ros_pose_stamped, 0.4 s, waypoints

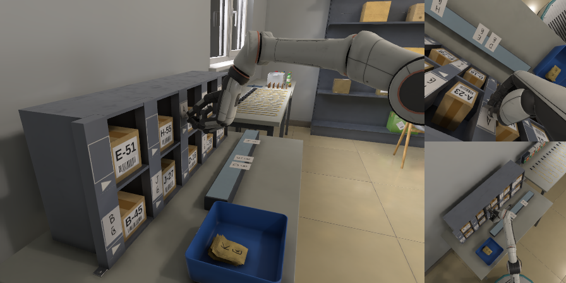R 831 -254 260, 92 19 -33, -34 1 -94, 0, tips 21 56 177, 33 75 178, 9 77 177, -14 57 92, -30 56 83. Base. Camera 357 410 485, 48 -80 -36, -85 -52 1
pose: {position: {x: 0.8310, y: -0.2535, z: 0.2605}, orientation: {x: -0.614, y: 0.538, z: -0.346, w: 0.461}}
gripper: {position: 0.0000}
thumb: {thumb_x: 0.0214, thumb_y: 0.0557, thumb_z: 0.1766}
index: {index_x: 0.0333, index_y: 0.0746, index_z: 0.1780}
middle: {middle_x: 0.0092, middle_y: 0.0770, middle_z: 0.1772}
ring: {ring_x: -0.0139, ring_y: 0.0570, ring_z: 0.0918}
little: {little_x: -0.0304, little_y: 0.0561, little_z: 0.0828}
base: {forward: 0.0000, left: 0.0000, turn_left: 0.000}

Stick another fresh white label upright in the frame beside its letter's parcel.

pose: {position: {x: 0.8335, y: -0.2525, z: 0.2601}, orientation: {x: -0.617, y: 0.536, z: -0.350, w: 0.458}}
thumb: {thumb_x: 0.0214, thumb_y: 0.0559, thumb_z: 0.1761}
index: {index_x: 0.0338, index_y: 0.0735, index_z: 0.1785}
middle: {middle_x: 0.0092, middle_y: 0.0769, middle_z: 0.1771}
ring: {ring_x: -0.0139, ring_y: 0.0570, ring_z: 0.0921}
little: {little_x: -0.0301, little_y: 0.0562, little_z: 0.0827}
base: {forward: 0.0001, left: 0.0000, turn_left: 0.000}
